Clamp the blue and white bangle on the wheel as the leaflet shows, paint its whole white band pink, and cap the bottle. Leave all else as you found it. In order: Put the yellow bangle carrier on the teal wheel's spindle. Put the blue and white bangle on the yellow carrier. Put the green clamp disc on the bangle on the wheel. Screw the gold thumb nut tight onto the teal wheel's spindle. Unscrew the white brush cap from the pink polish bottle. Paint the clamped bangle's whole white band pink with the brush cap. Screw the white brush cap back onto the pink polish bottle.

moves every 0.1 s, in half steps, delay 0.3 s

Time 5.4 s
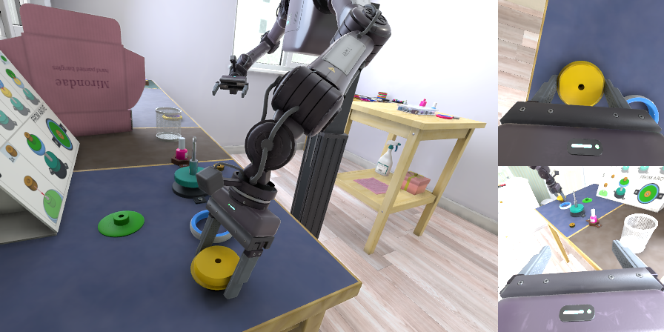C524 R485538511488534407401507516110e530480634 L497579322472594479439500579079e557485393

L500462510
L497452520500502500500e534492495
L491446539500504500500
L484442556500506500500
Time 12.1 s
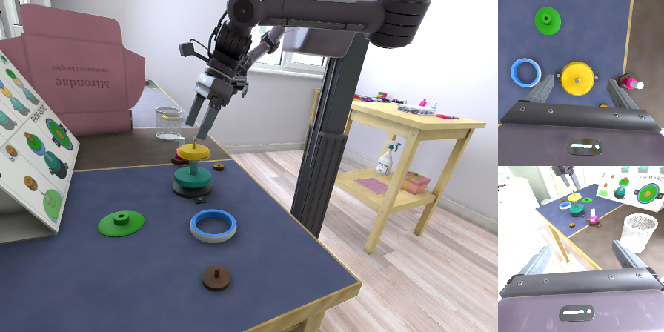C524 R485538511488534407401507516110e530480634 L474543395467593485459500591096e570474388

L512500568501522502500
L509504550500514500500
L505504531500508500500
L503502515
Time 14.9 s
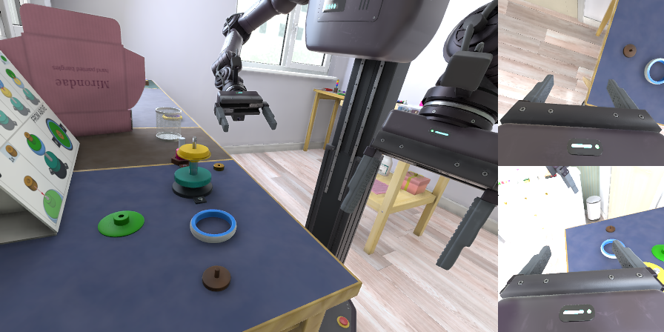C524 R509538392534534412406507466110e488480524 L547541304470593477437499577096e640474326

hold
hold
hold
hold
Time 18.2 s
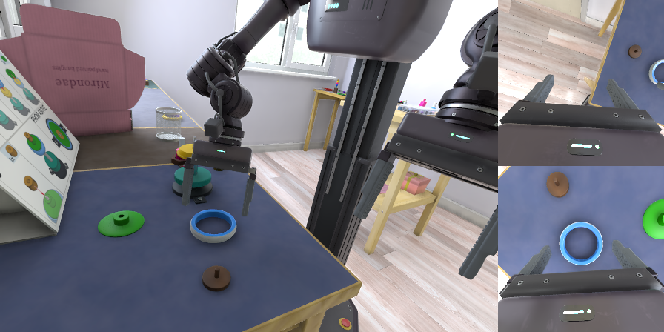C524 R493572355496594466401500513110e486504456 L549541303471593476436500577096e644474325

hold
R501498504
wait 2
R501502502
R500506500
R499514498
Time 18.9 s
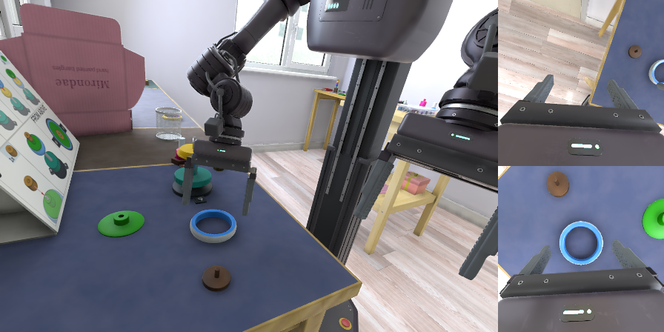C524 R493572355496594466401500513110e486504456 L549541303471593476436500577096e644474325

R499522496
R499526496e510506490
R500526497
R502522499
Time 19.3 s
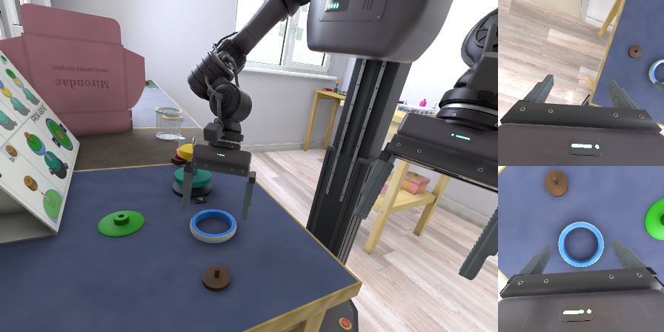C524 R493574354496594466401500513110e487505456 L549541303471593476436500577096e644474325

R500516500
R500510500
hold
R500500503
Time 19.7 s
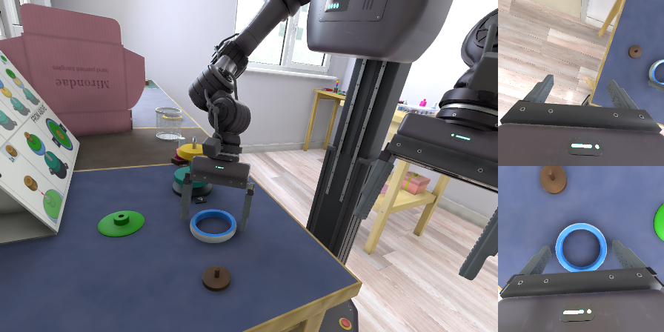C524 R493580353496594466401500513110e488505454 L549541303471593476436500577096e644474325

R500500503500500500479
hold
hold
hold
hold
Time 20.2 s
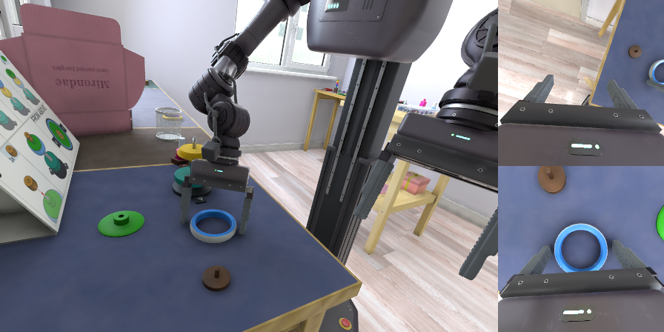C524 R493581353496594466401500513110e488505454 L549541303471593476436500577096e644474325

hold
hold
R501498504500500500495
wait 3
R501492502498500501504
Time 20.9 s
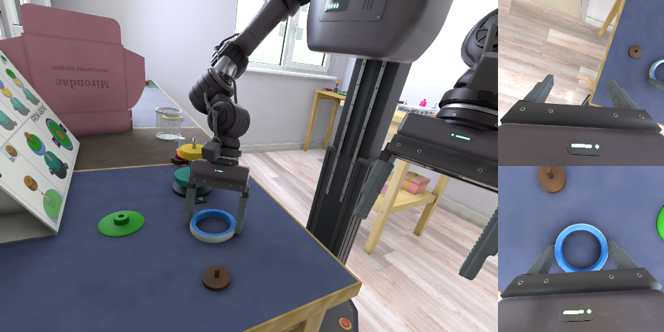C524 R493581353496594466401500513093e488505454 L549541303471593476436500577096e644474325

R501486502
R503470500500502500500
R506452501500504500500
R508434504500508500500
R507422512500510500500
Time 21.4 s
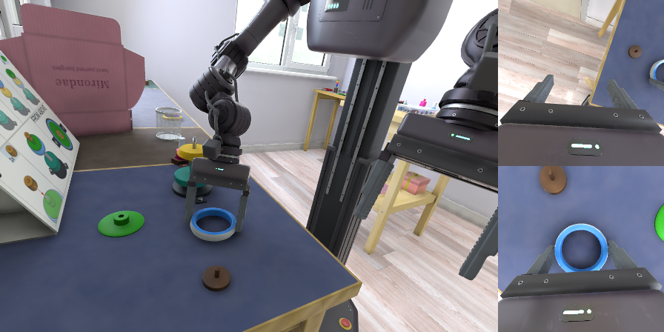C524 R493580353495594466401500513092e488505454 L549541303471593476436500577096e644474325

R501416529500510500500
R491418546502512499500
R478422558502512499500e482488513
R468426568500512500500e433444524
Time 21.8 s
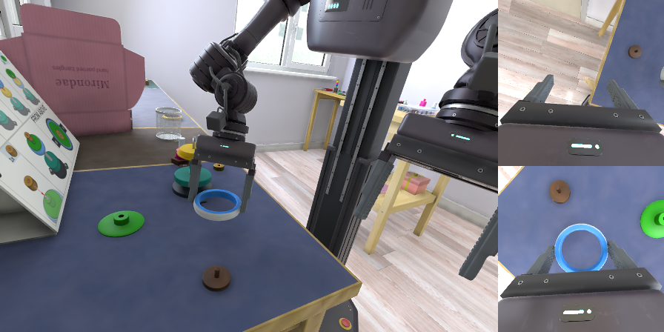C524 R494566354494594466402500518092e488505455 L549541303471593476436500577096e644474325

R461434575500514500500e399406539
R457442581502514499500e408396550
R456452582503512498500e432406559
R457464581502512499500e453416569
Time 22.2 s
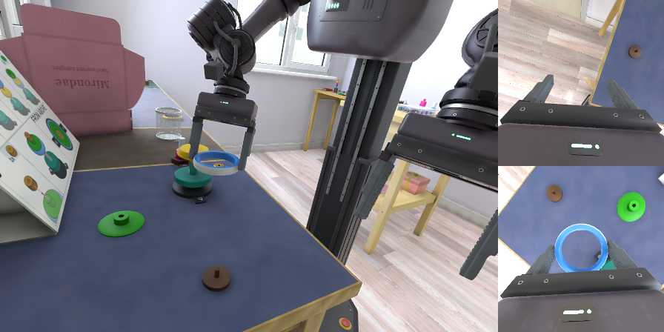C524 R490549365490593466404500527092e481500460 L549541303471593476436500577096e644474325

R461488573502512499500e471434568
R466510559502510499500e485452558
R475524540500508500500e497478544
R485530523e506498525
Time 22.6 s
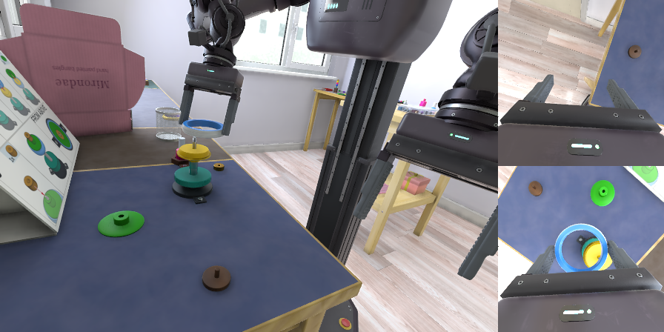C524 R480538382487594468407500536092e465480473 L549541303471593476436500577096e644474325

R494526512500502500500
R498514504
hold
hold
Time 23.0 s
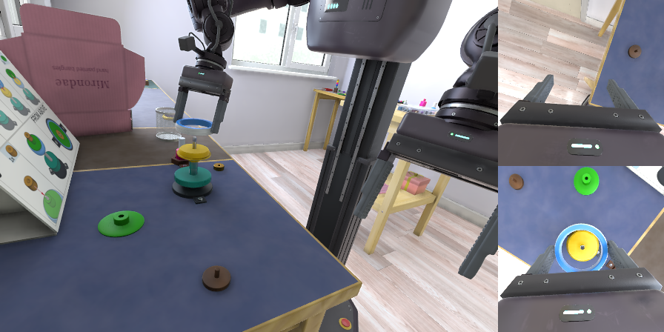C524 R475543391486594469409500542092e464474484 L549541303471593476436500577096e644474325

hold
R501504502
R502512499
R502524499
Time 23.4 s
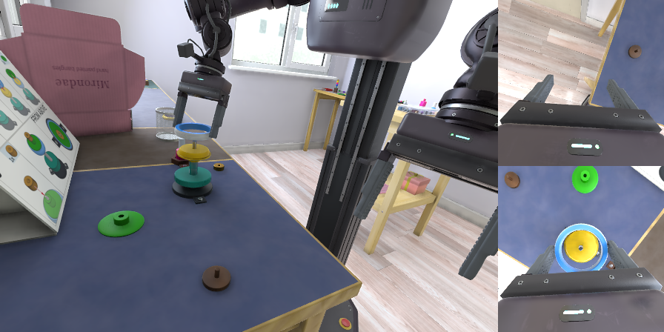C524 R475545391486594469409500542092e464475485 L549541303471593476436500577096e644474325

R501532502
R501532502
R501528502
R500522503
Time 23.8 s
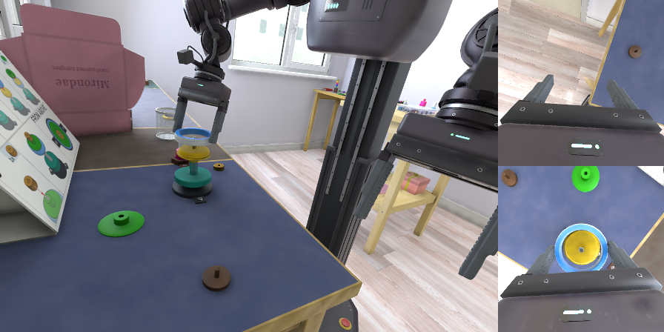C524 R475549391486594469409500542092e465476484 L549541303471593476436500577096e644474325

R501516504
R502510503
R501506502
hold
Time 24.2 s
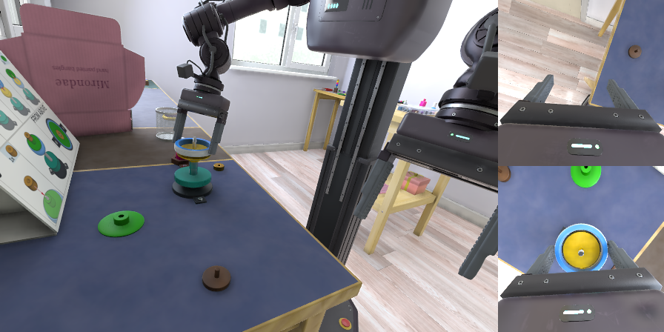C524 R475555391486594469409500542092e466478485 L549541303471593476436500577096e644474325

hold
hold
R501498502500500500516
hold
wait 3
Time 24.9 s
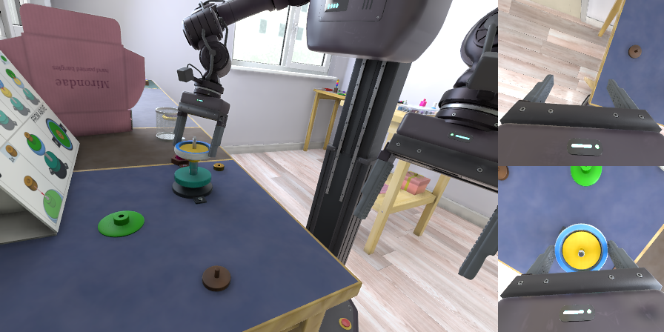C524 R475556391486594469409500542092e466479485 L549541303471593476436500577096e644474325

hold
hold
hold
R501492504
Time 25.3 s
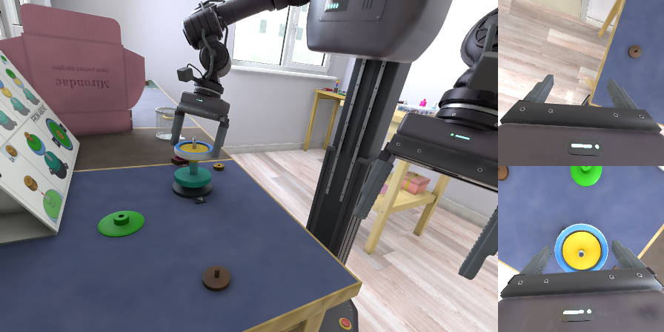C524 R475556391486594469409500542108e466479485 L549541303471593476436500577096e644474325

R501482504
R500466503
R500454500
R497448492
R491448481500500500460
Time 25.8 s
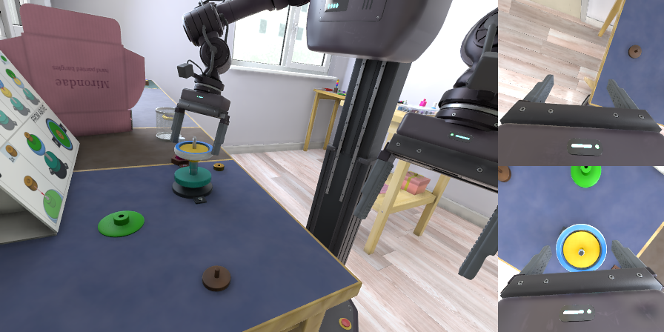C524 R475553391486594469409500542108e466478485 L549541303471593476436500577096e644474325

R484468467500502500460
R475492452500502500460
R466520440500502500500
R458540432498502501500
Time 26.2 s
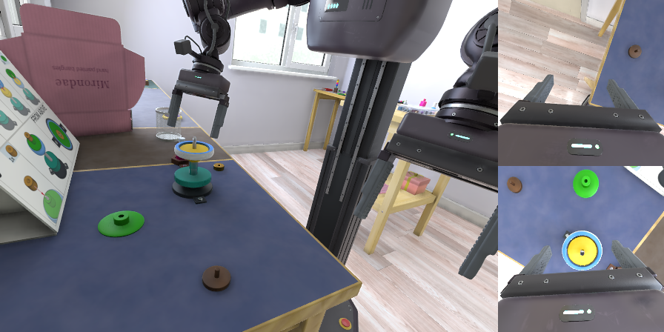C524 R474544389485594469409500542108e464475482 L549541303471593476436500577096e644474325

R454546430498502501460
R449546430498502501463
R448548432498504501500
R451550436
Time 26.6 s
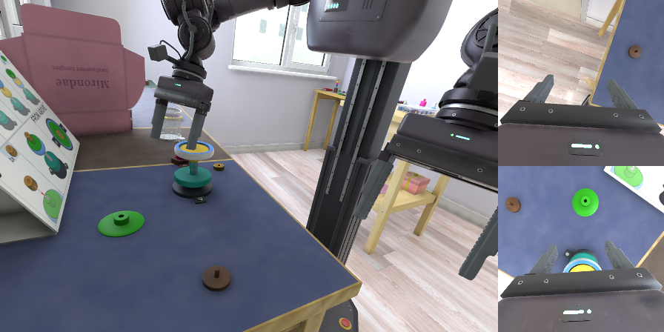C524 R465549373485594469410500544078e464477470 L549541303471593476436500577096e644474325

R456552446
R464552457497502502500
R474548472
R487540485
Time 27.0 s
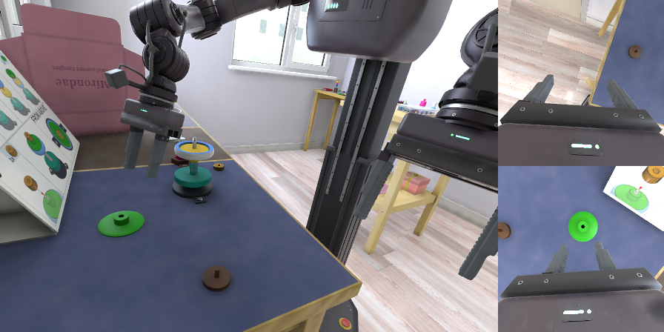C524 R454560358485594470411500546048e467480455 L549541303471593476436500577096e644474325

R494526495
R497512500
R500504503
hold
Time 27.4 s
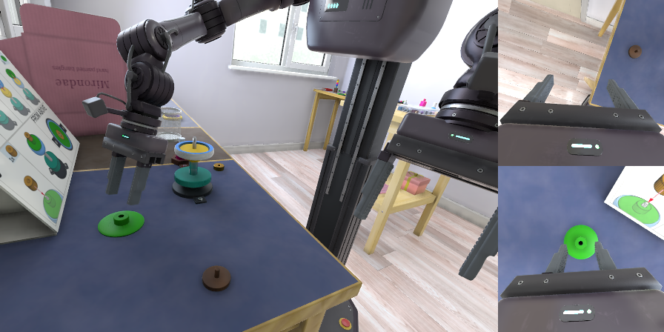C524 R449570352484594469411500546048e471482446 L549541303471593476436500577096e644474325

hold
hold
R500504503
R498508501
R500514500
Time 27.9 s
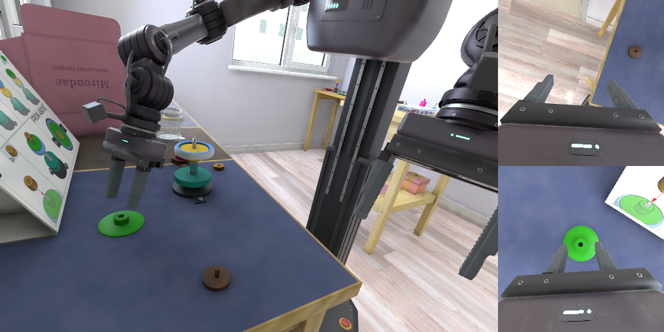C524 R449571351484594469411500546048e471483445 L549541303471593476436500577096e644474325

R499520498
R499526498
R498526497
R499522498
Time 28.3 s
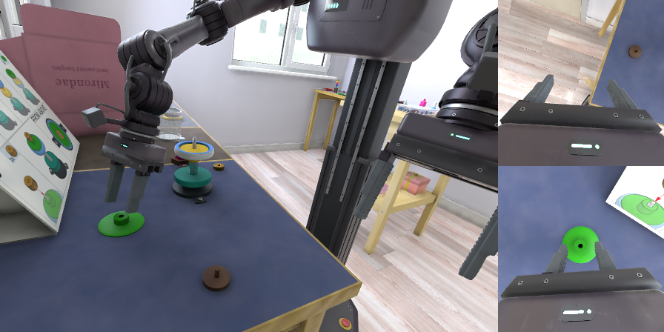C524 R449574351483594469411500546048e472483444 L549541303471593476436500577096e644474325

R500516500
R501510502
R501504504
R501500504
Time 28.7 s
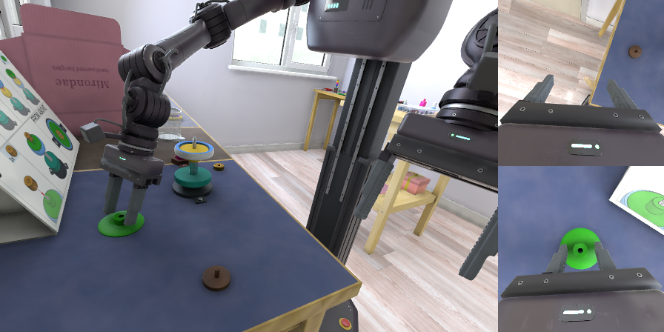C524 R448579350483594469411500546048e475485440 L549541303471593476436500577096e644474325

R500500503
R500500503500500500473
hold
hold
hold
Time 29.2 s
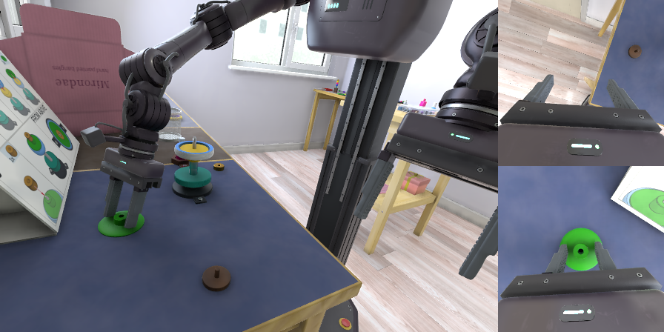C524 R448580349484594469411500546048e476486440 L549541303471593476436500577096e644474325

hold
hold
hold
hold
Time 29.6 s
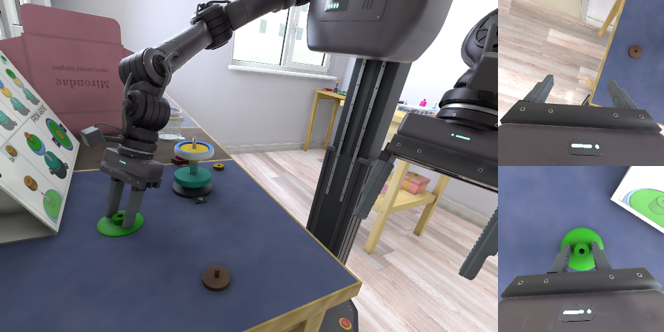C524 R448580349484594469411500546032e476486439 L549541303471593476436500577096e644474325

R501500504500500500493
R501500504500500500504
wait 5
R501496504
R501488504
R503470508
R508454514
R515440524
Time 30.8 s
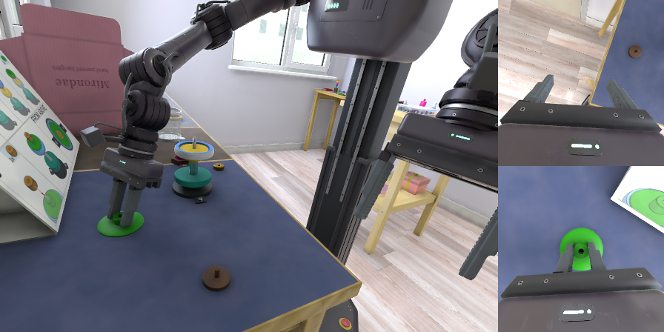C524 R448580350484594469411500546026e475486440 L549541303471593476436500577096e644474325

R523432535
R531428549
R538428559
R543430563
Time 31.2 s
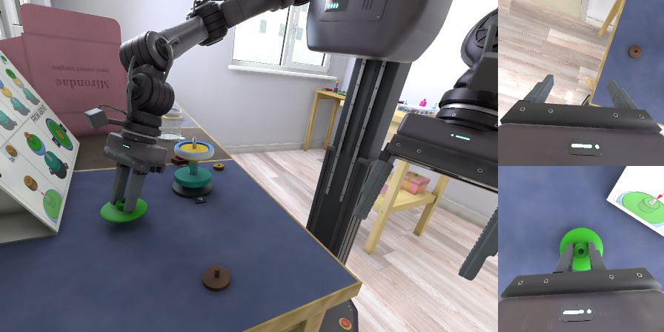C524 R450571352483594469411500546026e471483446 L549541303471593476436500577096e644474325

R545434566
R547436567
R545438569
R545444569
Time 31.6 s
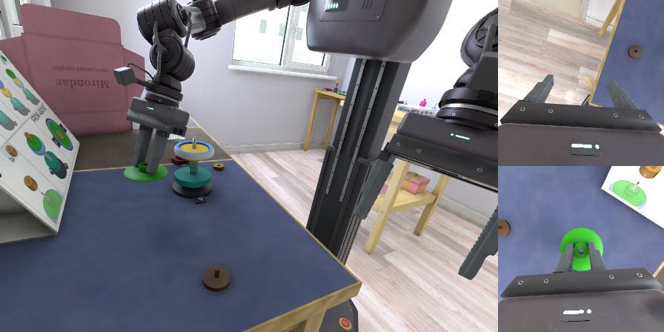C524 R458556364483593468411500546026e465480461 L549541303471593476436500577096e644474325

R543454570e489466545
R535478566e490466544
R528498556
R521516539
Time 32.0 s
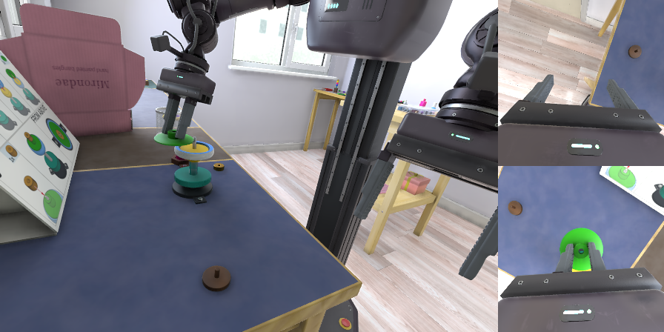C524 R466543377483593468411500546026e463476473 L549541303471593476436500577096e644474325

R512524523
R504520512
R502514506
hold
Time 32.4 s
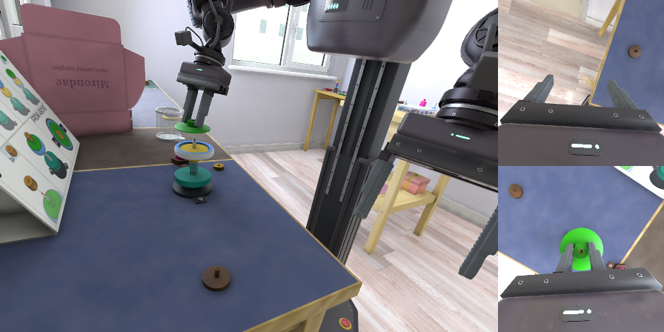C524 R474541390483594469411500546026e463472482 L549541303471593476436500577096e644474325

hold
hold
hold
R500498500
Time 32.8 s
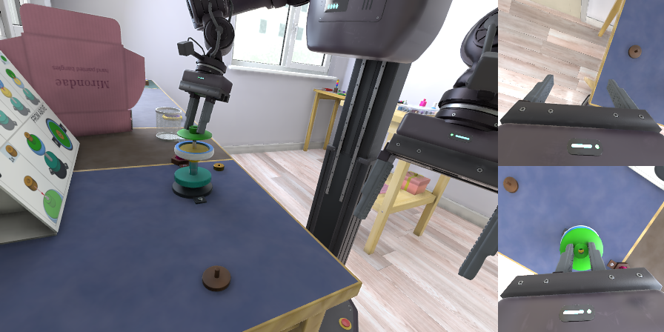C524 R474544392484594469411500546026e463473484 L549541303471593476436500577096e644474325

R502500499
R502502499
R502506499
R501510502
R501514504
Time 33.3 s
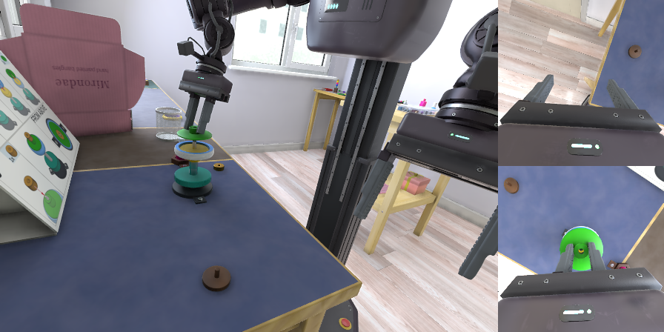C524 R475544391484594469411500546026e463473484 L549541303471593476436500577096e644474325

R501520504
R501524502
R501522502
R501514502
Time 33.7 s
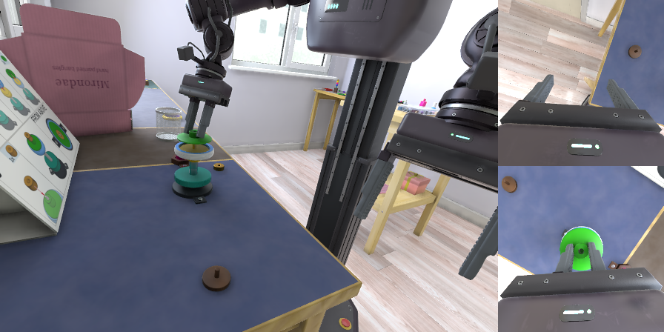C524 R475546391483594469411500546026e464474483 L549541303471593476436500577096e644474325

R501508502
hold
hold
hold
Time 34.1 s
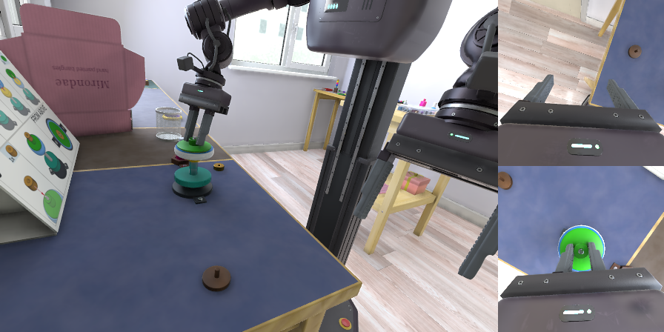C524 R474551391484594469411500546026e464476484 L549541303471593476436500577096e644474325

R501498502500500500514
hold
hold
hold
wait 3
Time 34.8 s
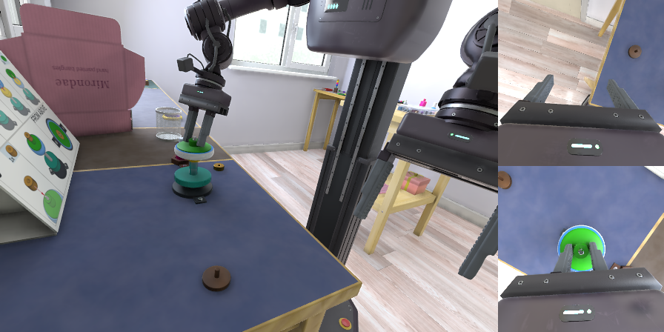C524 R475552391484594469411500546030e464476484 L549541303471593476436500577096e644474325

hold
R500492503
R501482504
R500468507500502500500
R499460513503506498514
R500464527506510495500
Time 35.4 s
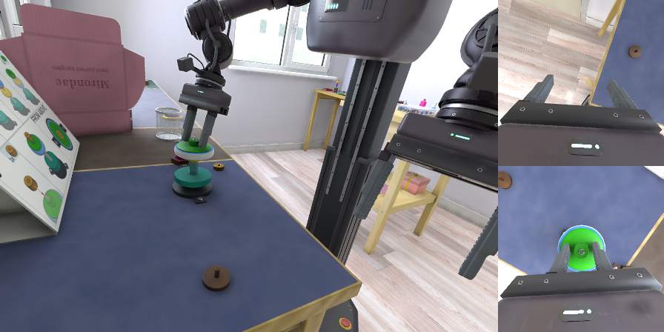C524 R475551391484594469411500546040e464476484 L549541303471593476436500577096e644474325

R500476544508514494500e494472505
R507498564512518493500e489460513
R514518581515522489500e493456520
R524534587515526489500e498470524
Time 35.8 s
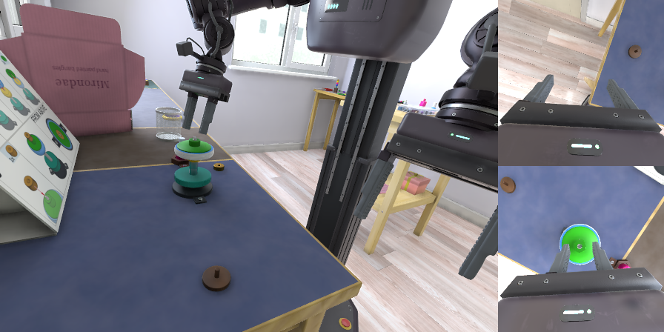C524 R474543394484595472413500550040e463473484 L549541303471593476436500577096e644474325

R531546586515526487500
R538556576515524487500
R540564565513524488500
R535570549511522487500
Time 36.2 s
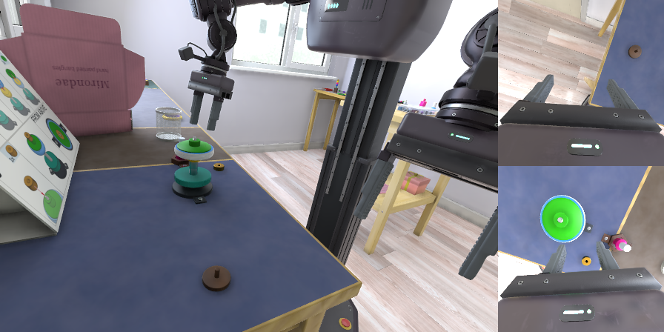C524 R477547410487598484423500564054e462464489 L549541303471593476436500577096e644474325

R529570533509520489500
R520558520507514492500
R510544510504508495500
R505528506502504496500
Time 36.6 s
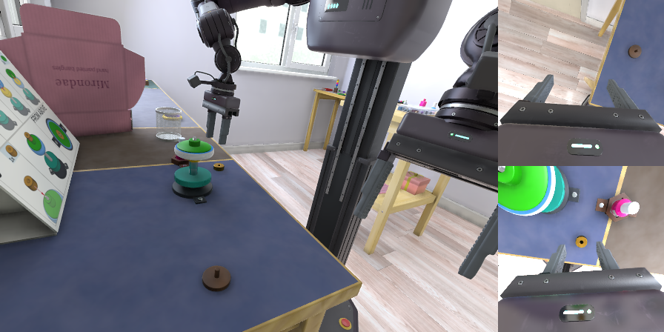C524 R485561424495600496436500577054e464469493 L549541303471593476436500577096e644474325

R502514503
hold
R501500502
hold
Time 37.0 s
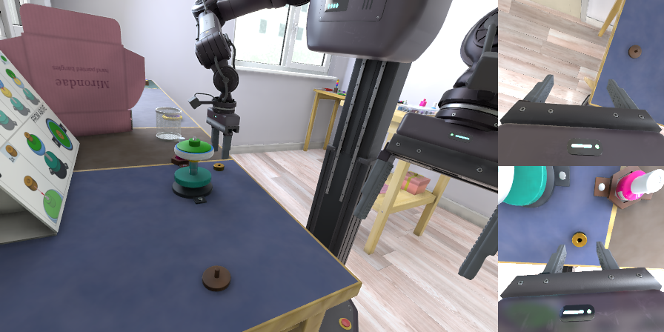C524 R488571426500600500442500582054e466473492 L549541303471593476436500577096e644474325

hold
R500504500
R500508500
R501516502
R503524500
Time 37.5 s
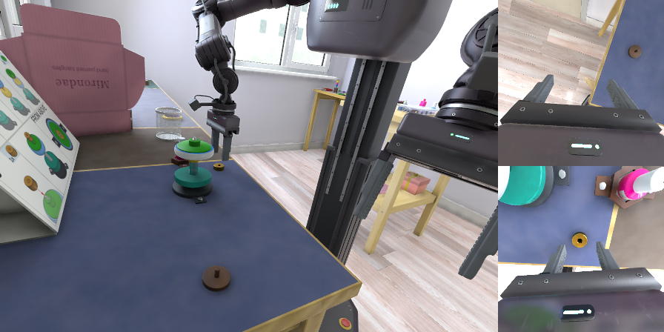C524 R488572426500600500442500582054e466474492 L549541303471593476436500577096e644474325

R502528499
R500528500
R500524500
R501518502
